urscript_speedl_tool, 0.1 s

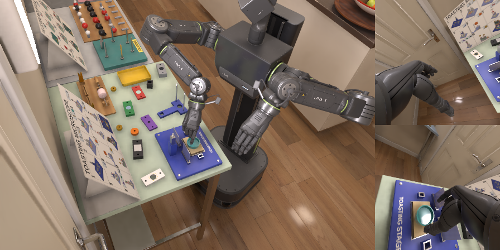R 88 960 760, 1 100 0, -26 0 -97, 42, tips 12 2 105, 13 76 105, 5 37 62, -8 34 55, -18 33 49. L 230 750 585, 0 100 0, 73 0 68, 81, tips 13 10 103, 18 -89 104, 3 -90 105, -11 -90 102, -24 -88 86. Base. Camera 1046, 5 76 64, 100 -6 0

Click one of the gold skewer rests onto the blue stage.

speedl(in_tool([-0.154, -0.085, -0.074, -0.01, 0.00, 0.45]), a=5) # right
rq_move(123) # right
set_thumb([0.000, 0.000, 0.000]) # right
set_index([0.000, 0.000, 0.000]) # right
set_middle([0.000, 0.000, 0.000]) # right
set_ring([0.000, 0.000, 0.000]) # right
set_little([0.000, 0.000, 0.000]) # right
speedl(in_tool([0.000, 0.000, 0.000, 0.00, 0.00, 0.00]), a=5) # left
rq_move(0) # left
set_thumb([0.000, 0.000, 0.000]) # left
set_index([0.000, 0.000, 0.000]) # left
set_middle([0.000, 0.000, 0.000]) # left
set_ring([0.000, 0.000, 0.000]) # left
set_little([0.000, 0.000, 0.000]) # left
set_base([0.000, 0.000, 0.00])
